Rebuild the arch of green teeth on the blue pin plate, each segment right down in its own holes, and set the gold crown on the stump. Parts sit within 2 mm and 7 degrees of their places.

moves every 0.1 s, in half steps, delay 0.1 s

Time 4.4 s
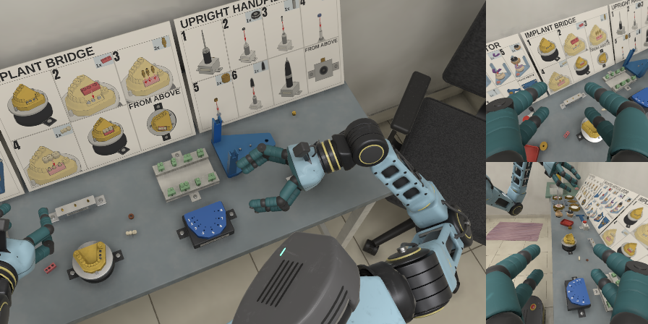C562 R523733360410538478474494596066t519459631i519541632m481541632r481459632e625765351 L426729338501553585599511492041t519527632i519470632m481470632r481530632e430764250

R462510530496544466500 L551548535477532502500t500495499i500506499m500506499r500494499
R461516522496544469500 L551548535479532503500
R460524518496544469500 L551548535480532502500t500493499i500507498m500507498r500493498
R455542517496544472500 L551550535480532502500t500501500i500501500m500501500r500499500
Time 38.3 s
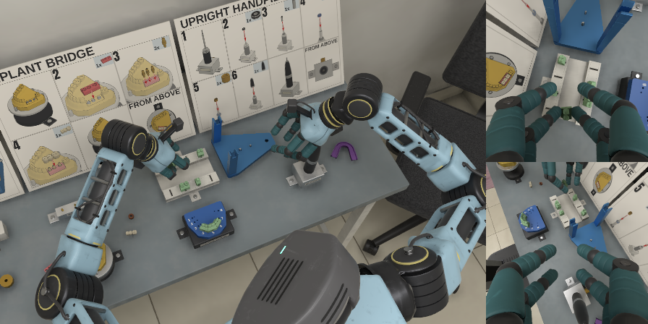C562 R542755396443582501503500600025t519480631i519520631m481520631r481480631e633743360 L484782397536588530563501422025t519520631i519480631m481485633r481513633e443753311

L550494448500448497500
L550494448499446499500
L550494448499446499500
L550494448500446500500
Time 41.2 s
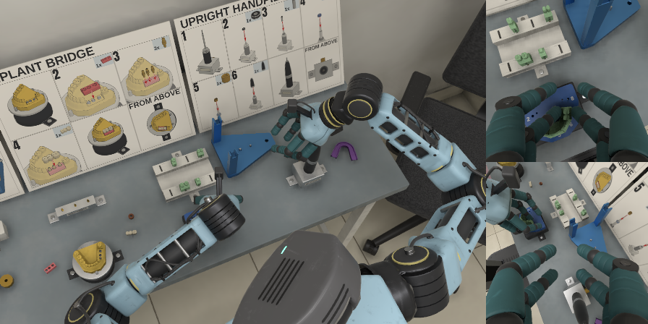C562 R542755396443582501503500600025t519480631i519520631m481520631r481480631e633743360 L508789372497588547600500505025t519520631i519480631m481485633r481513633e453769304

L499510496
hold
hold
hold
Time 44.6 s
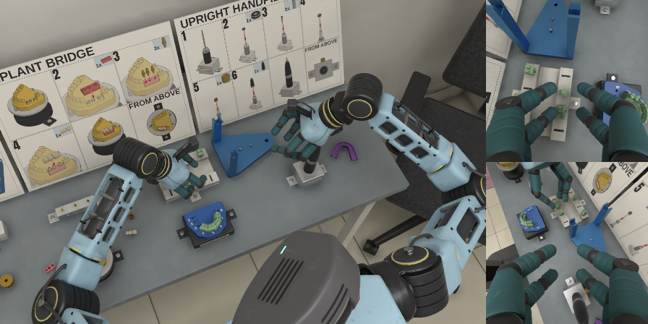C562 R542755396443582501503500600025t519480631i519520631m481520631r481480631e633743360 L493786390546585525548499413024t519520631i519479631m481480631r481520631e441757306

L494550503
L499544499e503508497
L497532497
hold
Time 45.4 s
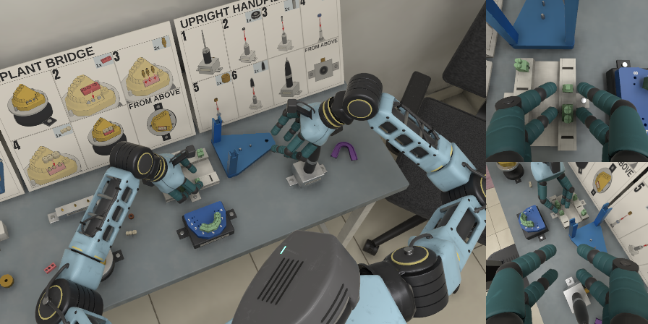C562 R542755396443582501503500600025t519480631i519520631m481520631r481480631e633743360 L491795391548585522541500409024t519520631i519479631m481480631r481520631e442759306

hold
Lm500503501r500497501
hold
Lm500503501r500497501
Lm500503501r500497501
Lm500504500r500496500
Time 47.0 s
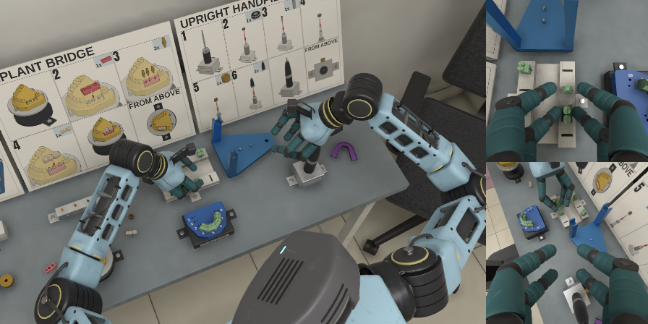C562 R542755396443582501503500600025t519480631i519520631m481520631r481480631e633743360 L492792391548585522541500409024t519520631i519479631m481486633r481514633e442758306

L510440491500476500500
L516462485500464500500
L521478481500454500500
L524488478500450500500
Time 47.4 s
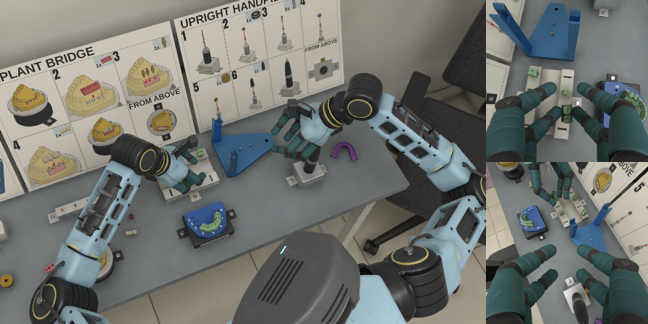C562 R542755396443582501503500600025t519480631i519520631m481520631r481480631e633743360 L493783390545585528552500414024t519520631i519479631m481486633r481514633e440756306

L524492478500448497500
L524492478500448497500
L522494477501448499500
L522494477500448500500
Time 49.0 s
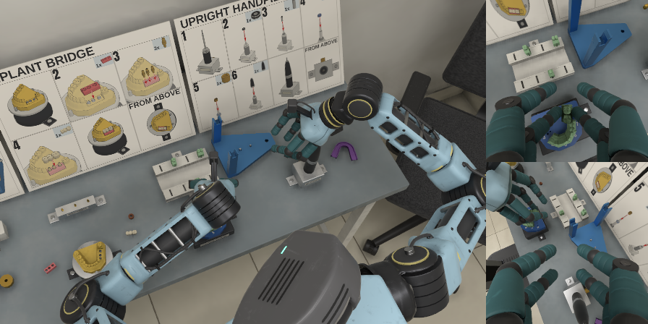C562 R542755396443582501503500600025t519480631i519520631m481520631r481480631e633743360 L506780378496585553600500508024t519520631i519479631m481486633r481514633e451765307

L507526490
L503522494
hold
hold
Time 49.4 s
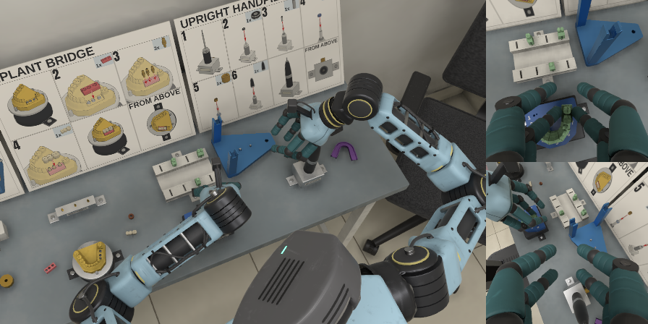C562 R542755396443582501503500600025t519480631i519520631m481520631r481480631e633743360 L507784376490585552598500519024t519520631i519479631m481486633r481514633e455767308

hold
hold
L497502497
L496506498
L496512498
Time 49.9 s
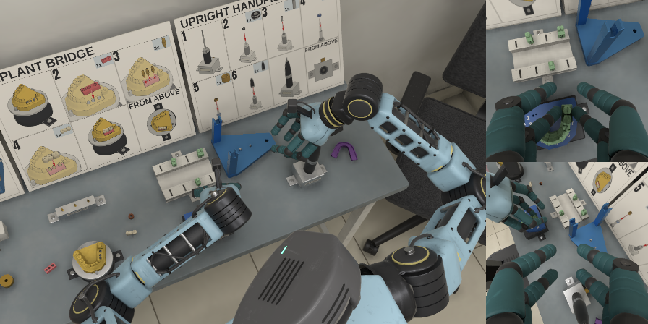C562 R542755396443582501503500600025t519480631i519520631m481520631r481480631e633743360 L507784376490585552598500519024t519520631i519479631m481486633r481514633e455767307

L497518497
L499518496
L499516496
L499512496
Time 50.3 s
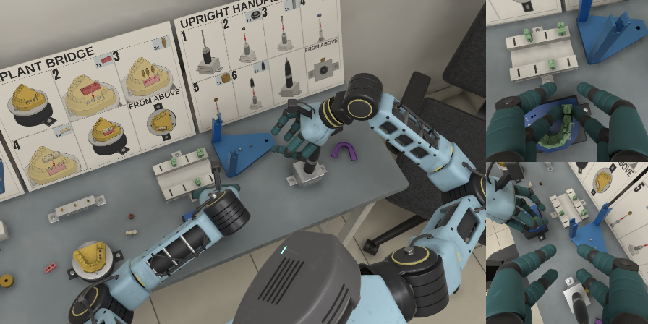C562 R542755396443582501503500600025t519480631i519520631m481520631r481480631e633743360 L507787376490585552598500519024t519520631i519479631m481486633r481514633e455768306

L500512497
L500512497
L500512497e494500497
L499512496
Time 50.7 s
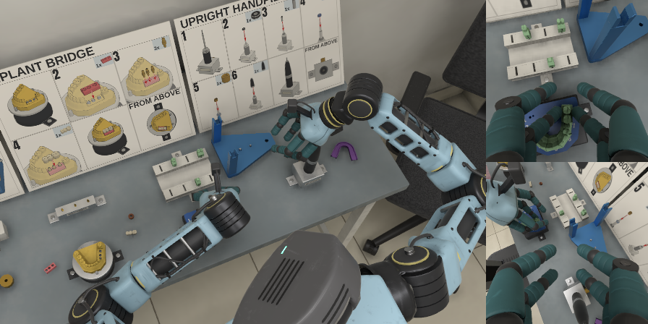C562 R542755396443582501503500600025t519480631i519520631m481520631r481480631e633743360 L507789376490585552598500519024t519520631i519479631m481486633r481514633e455769305

L499510496
hold
hold
hold
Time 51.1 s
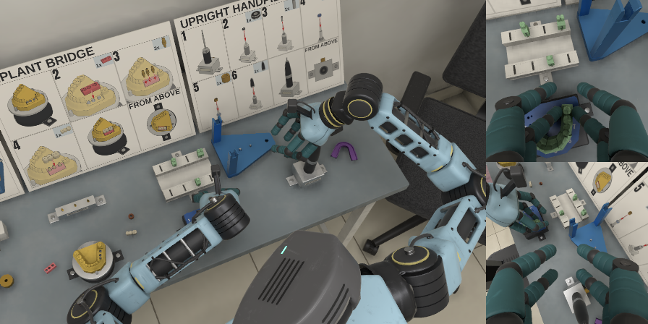C562 R542755396443582501503500600025t519480631i519520631m481520631r481480631e633743360 L507790376490585552598500519024t519520631i519479631m481486633r481514633e454769305

hold
Lm500503499r500497499
Lm500501500r500499500
Lt500502500i500498500m500498500r500502500
L499500499t500503500i500497500m500496500r500504500
L499496499t500501500i500501500
L499488499t500499500m500498500
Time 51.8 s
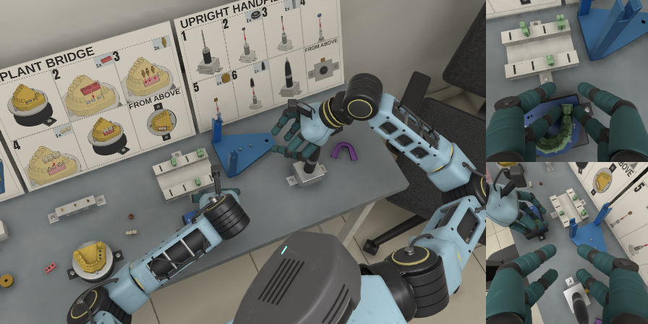C562 R542755396443582501503500600025t519480631i519520631m481520631r481480631e633743360 L507790376490585552598500519027t519521631i519478631m481485633r481515633e454769305

R496498498500498500500 L499470499i500502500
R489500500501496499500 L494450497m500495499r500506499
R461508508503490492500 L482426492m500496499r500504499
R430518518504482483500 L467410487m500497499r500502499e481472518
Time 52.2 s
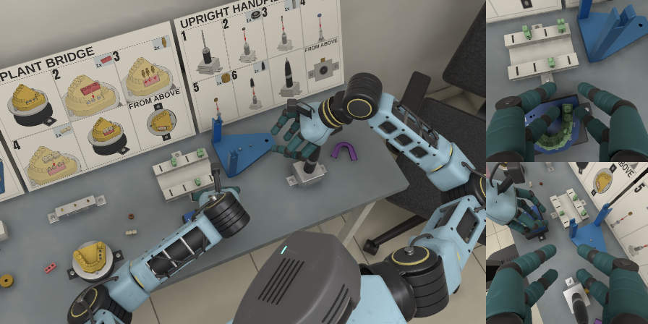C562 R542755396443582501502500600025t519480631i519520631m481520631r481480631e632743361 L507787376490585552598500519025t519521631i519480631m481482633r481519633e454768306

R395524528505476476500 L450400484501504501500r500500499e468466513
R375530533506470471500 L437404479501508501500m500500499r500499499e457466504
R366532534508468468500 L427420474503520500500
R364532532510466466500 L422442471503532500500
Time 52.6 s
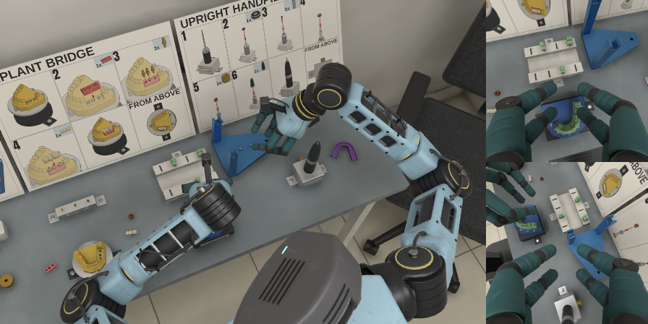C562 R529759400451587496491500600025t519480631i519520631m481520631r481480631e616746370 L501773374491585552599500517025t519520631i519480631m481479631r481521631e451764308

R364532532511466468500 L416458468503542500500
R364534532511468468500 L414468468503546500500
R370538533510468469500 L412472469503548500500
R381548530510472472500 L414474468503550500500
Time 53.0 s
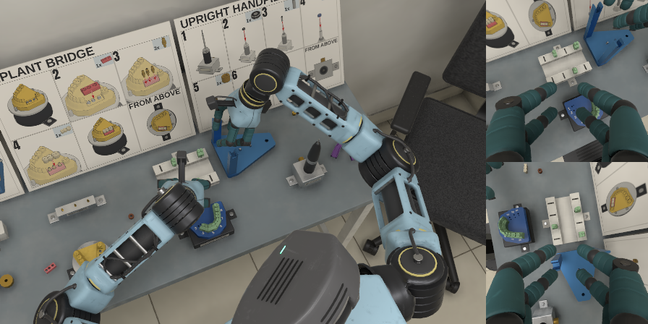C562 R509765406468594491473500596025t519480631i519520631m481520631r481480631e590742377 L489765370501584554600499498025t519520631i519480631m481480631r481520631e439762300

R413570523508478479500 L415474469503550500500
R446594515508486488500 L416474468503550500500
R476612506 L416474468503550500500
R491616502 L418474470503550500500
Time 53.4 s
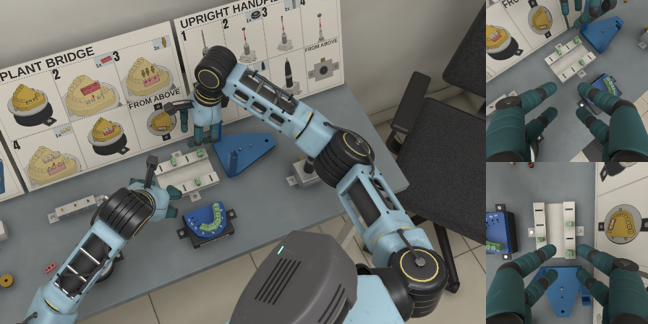C562 R494774410482598490460502592025t519480631i519520631m481520631r481480631e568736375 L476762365516583553596499472025t519520631i519480631m481480631r481520631e429759287

R500604500 L415474469504550499500
R501586499 L418474470504548499500
R501562499 L425476471503544500500
R503544497 L437480476503536500500
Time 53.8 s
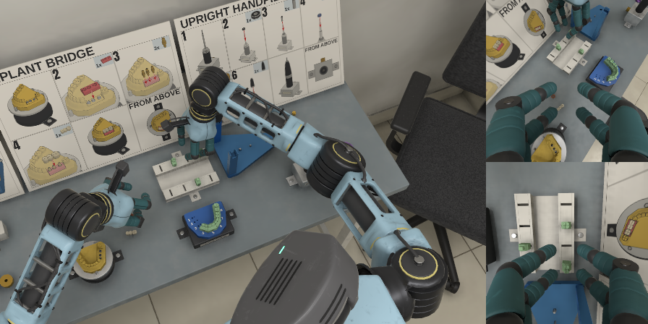C562 R492791410483598492459501591025t519480631i519520631m481520631r481480631e566742372 L463758361530582548585500448025t519520631i519480631m481480631r481520631e423755275

R504526499 L460486483500524500500
L481492491500514500500
hold
hold
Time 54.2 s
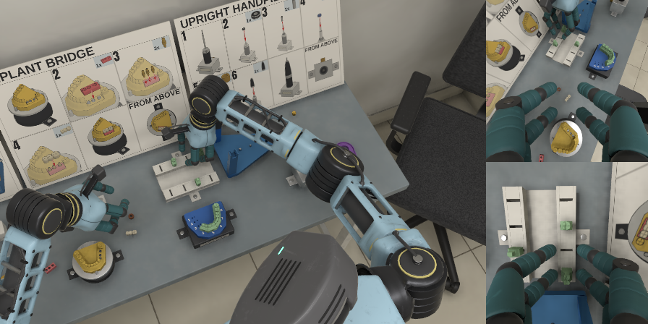C562 R492796410482598492459500591025t519480631i519520631m481520631r481480631e566744372 L455756358537582544576500435025t519520631i519480631m481480631r481520631e421753271

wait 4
R504498499 L503500500
L506500500
hold
R504498499
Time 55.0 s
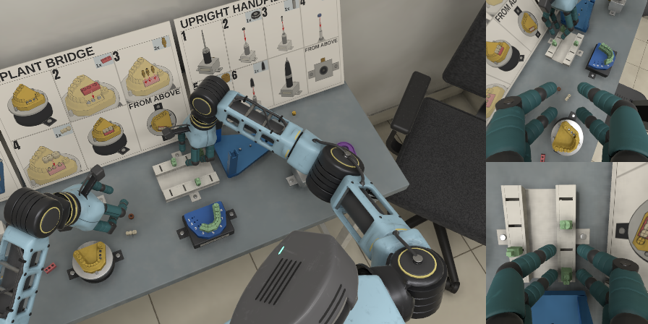C562 R493796410482598492459500591025t519480631i519520631m481520631r481480631e566744372 L455756358538582543575500434025t519520631i519480631m481480631r481520631e421753271

hold
hold
Rm500497501r500503501
hold
Rm500497501r500503501
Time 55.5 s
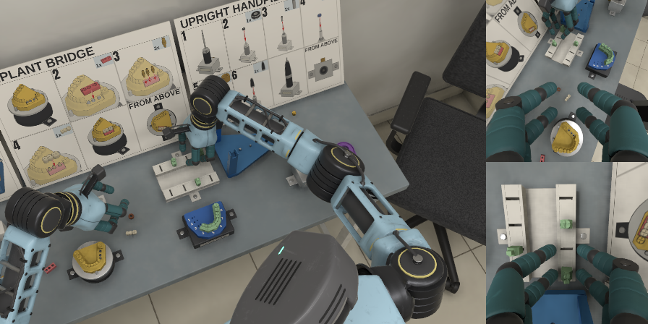C562 R493796410482598492459500591025t519480631i519520631m481519632r481481632e566744372 L455756358538582543576500434025t519520631i519480631m481480631r481520631e421753272

Rm500496500r500503500
Rm500496500r500504500
Rm500495500r500504500
Rm500495500r500504500
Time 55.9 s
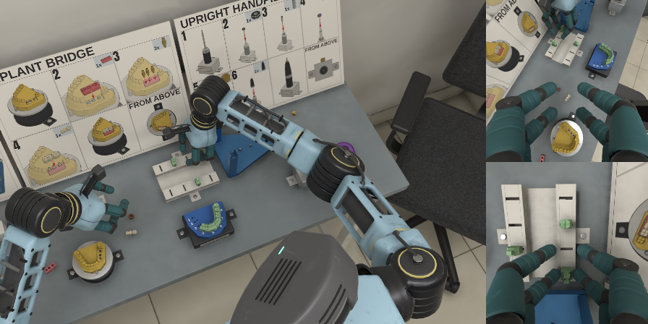C562 R493796410482598492459500591025t519480631i519520631m481514632r481485632e566744372 L455756358538582543576500434025t519520631i519480631m481480631r481520631e421753272

Rm500495499r500505500
Rm500494498r500505499
Rr500506499
hold
hold
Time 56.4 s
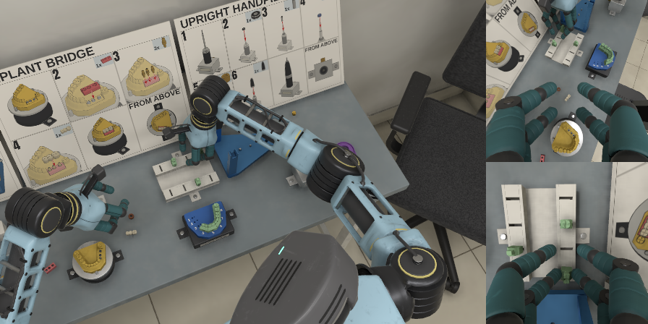C562 R493796410482598492459500591025t519480631i519520631m481513632r481486633e566744372 L455756358538582543576500434025t519520631i519480631m481480631r481520631e421753272

R504490499
R503478497
R503452497
R502430496500502500500e502468511
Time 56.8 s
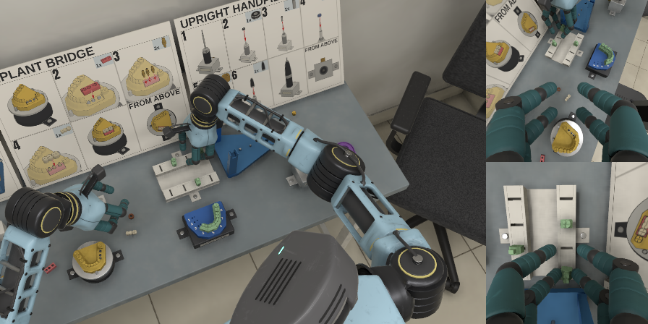C562 R493795410482598492459500591025t519480631i519520631m481513632r481486633e566744372 L455756358538582543576500434025t519520631i519480631m481480631r481520631e421753272

R504428483500512500500
R503442468500524500500
R502462452500536500500
R503478441500546500500
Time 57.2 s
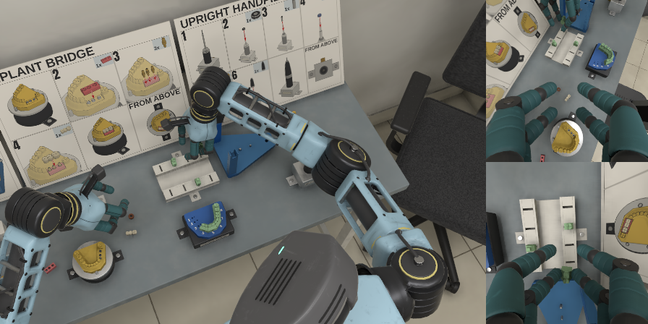C562 R493785408482598494466500594025t519480631i519520631m481513632r481486633e569741374 L455756358538582543575500434025t519520631i519480631m481480631r481520631e421753272

R503488435499550499500
R504492434497552500500
R503494432497554500500
R506494432499554501500
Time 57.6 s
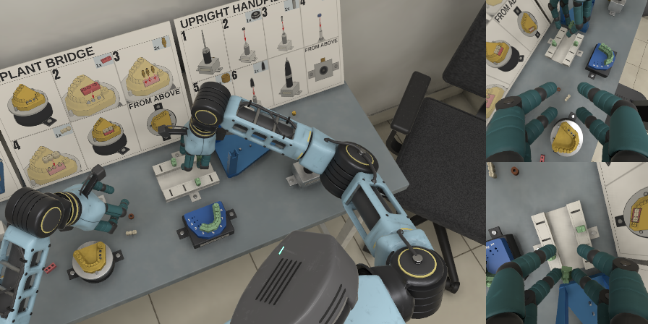C562 R493783399481598499491499600025t519480631i519520631m481513632r481486633e573745374 L455756358538582543575500434025t519520631i519480631m481480631r481520631e421753272

R506494432500554500500
R504494431499552501500
R506494432497554500500
R506494432497554500500
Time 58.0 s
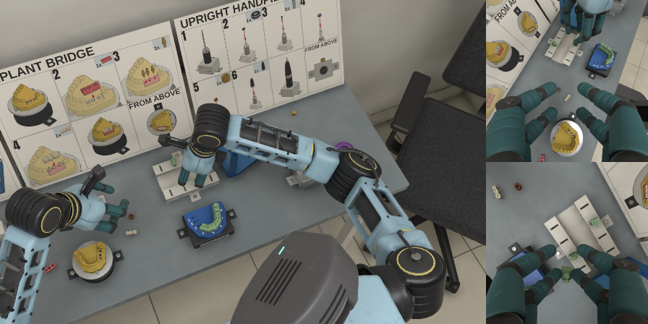C562 R493782389481598504520499598025t519480631i519520631m481513632r481486633e576749373 L455756358538582543575500434025t519520631i519480631m481480631r481520631e421753272

R507494431499554499500e498516491
R507494431500554500500e493512493
R507494431500552500500e493500498
R507494431500552500500e492498500
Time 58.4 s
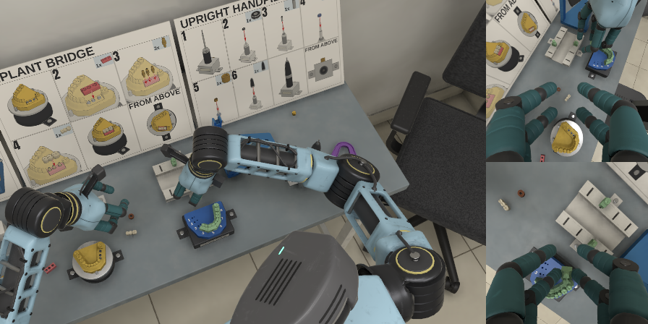C562 R494781379483598509547500588025t519480631i519520631m481513632r481486633e576752371 L455756358538582543575500434025t519520631i519480631m481480631r481520631e421753272

R507500437499548499500
R508508447500542500500
R506518462499530499500
R505526479
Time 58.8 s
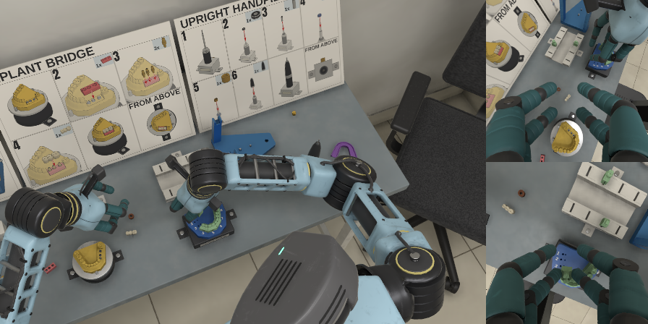C562 R495781369486598513567500574025t519480631i519520631m481513632r481486633e575753371 L455756358538582543575500434025t519520631i519480631m481480631r481520631e421753272

R505522490
R504514496
hold
hold
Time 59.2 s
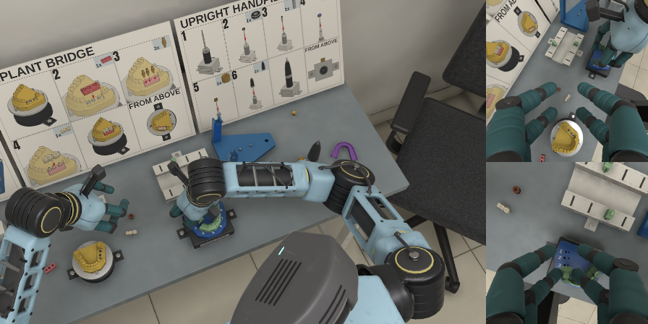C562 R495785368487598514571500571025t519480631i519520631m481513632r481486633e574755370 L455756358538582543576500434025t519520631i519480631m481480631r481520631e421753272

hold
R501502499
R500506497499498501500
R500514497
R503518497
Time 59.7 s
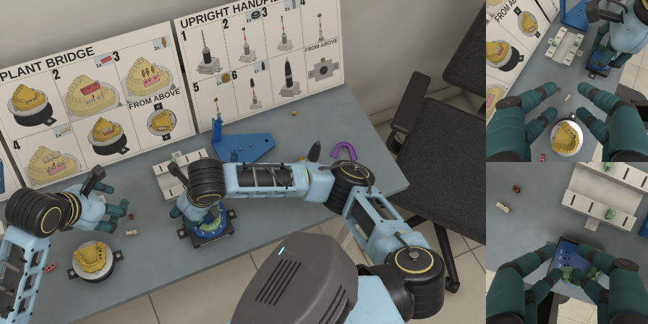C562 R495786368487598513570500571025t519480631i519520631m481513632r481486633e575755369 L455756358538582543576500434025t519520631i519480631m481480631r481520631e421753272

R503518497501498501500
R504514499
R504512499
R504512499
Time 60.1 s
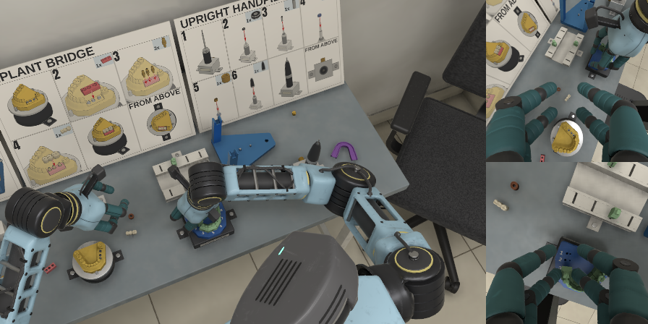C562 R495788367486598513570500572025t519480631i519520631m481513632r481486633e575756369 L455756358538582543576500434025t519520631i519480631m481480631r481520631e421753272

R503512497
R503512497
R503512497
R501510499
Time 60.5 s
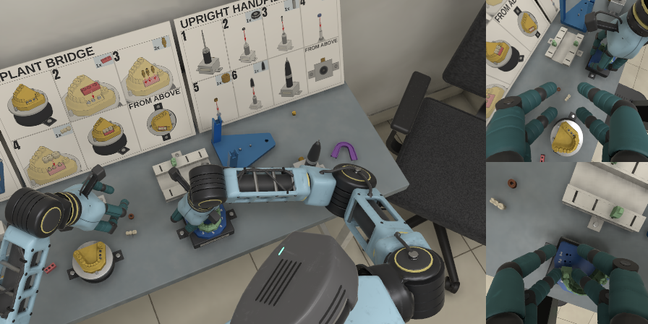C562 R495790367486598513570500572025t519480631i519520631m481513632r481486633e576757369 L455756358538582543576500434025t519520631i519480631m481480631r481520631e421753272

R501508499
hold
hold
R503500500
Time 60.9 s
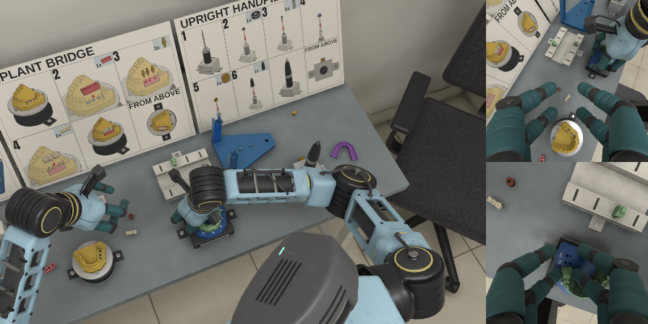C562 R495791367486598513570500572025t519480631i519520631m481513632r481486633e576757368 L455756358538582543576500434025t519520631i519480631m481480631r481520631e421753272

hold
hold
Rm500497499r500503499
Rm500501500r500501500
Rt500498500i500502500m500502500r500498500
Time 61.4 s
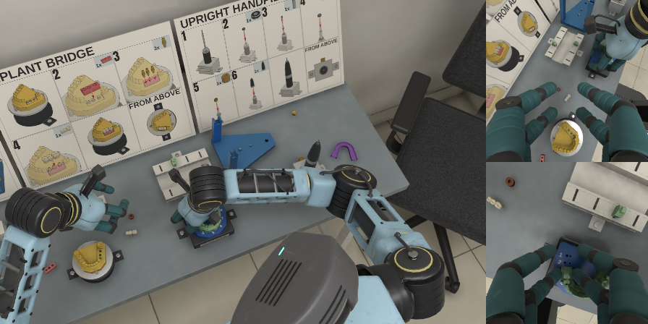C562 R495791367486598513570500572025t519480631i519520631m481513632r481486633e576758368 L455756358538582543576500434025t519520631i519480631m481480631r481520631e421753272

Rt500499500i500501500m500503500r500497500
R501492499t500501500i500499500
R501484499i500499500
R503468500500498500500m500503499r500496499
R503458503501494501500m500505499r500494498
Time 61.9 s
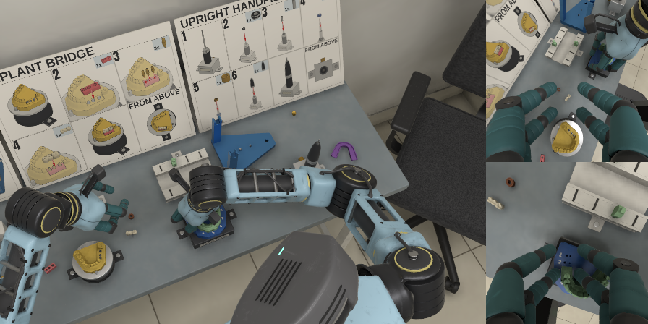C562 R495791367486598513570500572025t519480631i519520631m481517633r481483633e576757368 L455756358538582543576500434025t519520631i519480631m481480631r481520631e421753272

R501462513501482504500m500504499r500496498
R499474523501470507500m500502499r500499499
R497488530501458510500
R497496532502452511500e531486513
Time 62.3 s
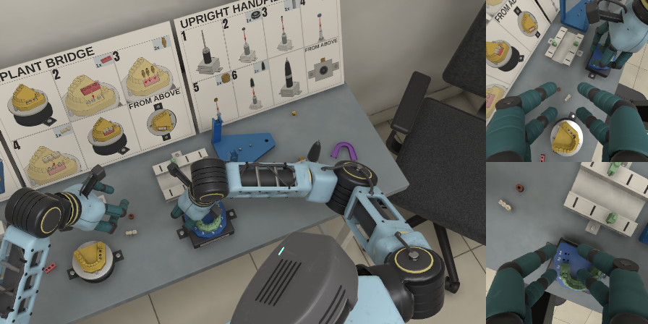C562 R495785369484598513564501576024t519480631i519520631m481520631r481479631e576755370 L455756358538582543576500434025t519520631i519480631m481480631r481520631e421753272

R498498537502450511500e533486513
R498500537504450513500
R498500537502450514500
R498500537502450514500
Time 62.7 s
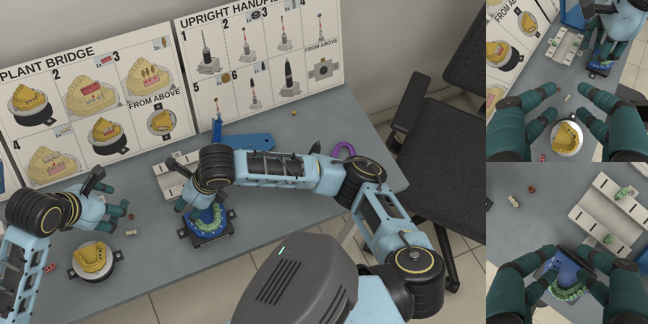C562 R494785374476597508543503590024t519480631i519520631m481520631r481479631e581753372 L455756358538582543576500434025t519520631i519480631m481480631r481520631e421753272

R500498535501448513500
R501500537502448511500
R501500537504448513500
R501500537504450513500
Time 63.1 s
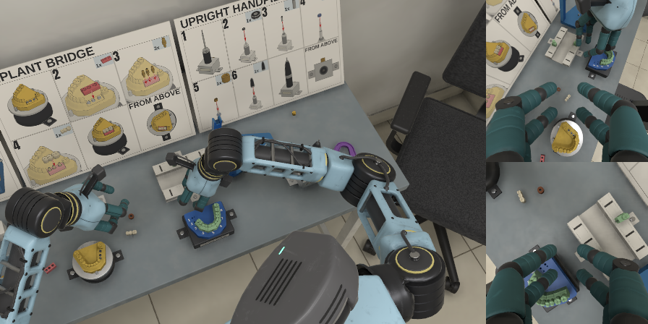C562 R493785379468595501517504599024t519480631i519520631m481520631r481479631e585752372 L455756358538582543576500434025t519520631i519480631m481480631r481520631e421753272

R501500537502450514500
R501500537502450514500
R501500537502450514500
R501502537504450513500
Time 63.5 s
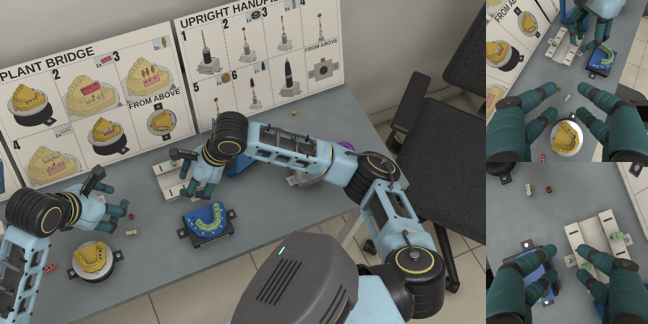C562 R493785385463593493490503599024t519480631i519520631m481520631r481479631e587752373 L455756358538582543576500434025t519520631i519480631m481480631r481520631e421753272

R502510531502454511500
R502524526502462509500
R502540517503474506500
R502550509
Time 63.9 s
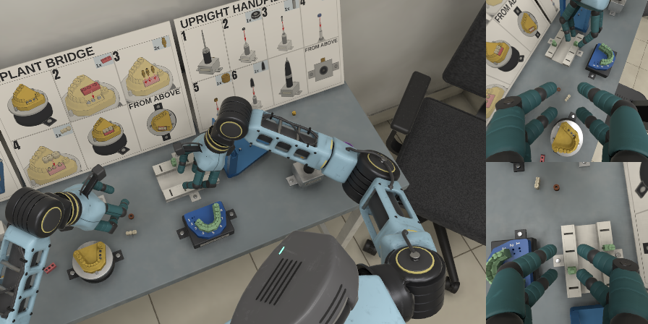C562 R493787390460590484465501594024t519480631i519520631m481520631r481479631e586751373 L455756358538582543576500434025t519520631i519480631m481480631r481520631e421753272

R503548503
R503538500
R503524500
hold
